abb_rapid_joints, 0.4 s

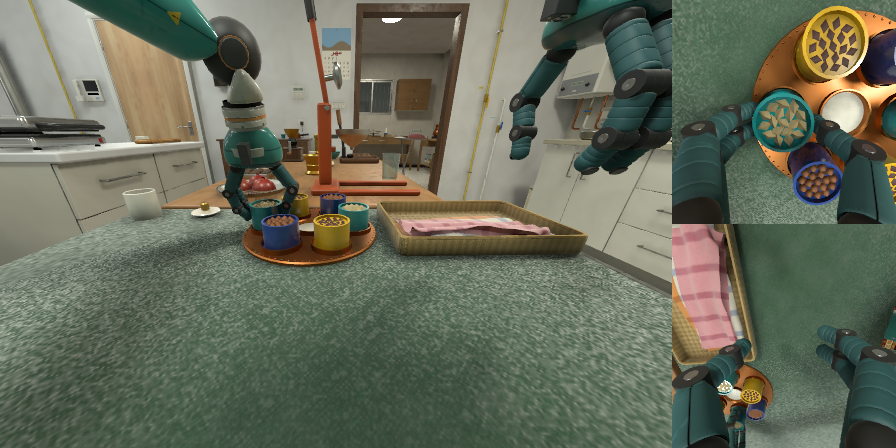R joints 108 81 -67 122 103 -92 -113, 424 -217 168, 0 0 -100, -100 0 0, 71, tips 0 -45 145, 12 44 146, -12 44 147. L joints 121 54 -105 92 -89 59 -26, 596 130 49, 23 -1 -97, -1 -100 1, 50, tips 0 34 145, 12 -33 147, -12 -33 146. Torso joints 400. Base. Head 0 22. Camera 191 0 184, 93 0 -38, 0 -100 0
T_ROB_R: MoveAbsJ [108.0,80.6,-67.2,122.5,103.5,-92.0,-112.6], vmax, fine, tool0;
T_ROB_R: g_MoveTo 71.3;
T_ROB_R: Set_thumb [0.0,-44.8,145.4];
T_ROB_R: Set_index [11.5,43.6,146.4];
T_ROB_R: Set_middle [-11.5,43.7,146.5];
T_ROB_L: MoveAbsJ [121.3,53.5,-104.9,92.0,-88.8,58.9,-25.5], vmax, fine, tool0;
T_ROB_L: g_MoveTo 50.4;
T_ROB_L: Set_thumb [0.0,34.3,145.3];
T_ROB_L: Set_index [11.5,-33.4,146.5];
T_ROB_L: Set_middle [-11.5,-33.2,146.3];
Set_torso [399.6];
Set_base [0.0,0.0,0.0];
Set_head [-0.1,22.0];

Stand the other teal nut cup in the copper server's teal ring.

T_ROB_R: MoveAbsJ [108.0,80.6,-67.2,122.4,103.5,-92.0,-112.6], vmax, fine, tool0;
T_ROB_R: g_MoveTo 71.9;
T_ROB_R: Set_thumb [0.0,-45.1,145.4];
T_ROB_R: Set_index [11.5,43.9,146.4];
T_ROB_R: Set_middle [-11.5,44.0,146.5];
T_ROB_L: MoveAbsJ [120.5,53.1,-105.0,91.5,-89.0,58.5,-25.6], vmax, fine, tool0;
T_ROB_L: g_MoveTo 35.5;
T_ROB_L: Set_thumb [0.0,20.7,142.3];
T_ROB_L: Set_index [11.5,-21.8,144.5];
T_ROB_L: Set_middle [-11.5,-21.6,144.3];
Set_base [0.0,-0.1,0.0];
Set_head [0.0,21.9];
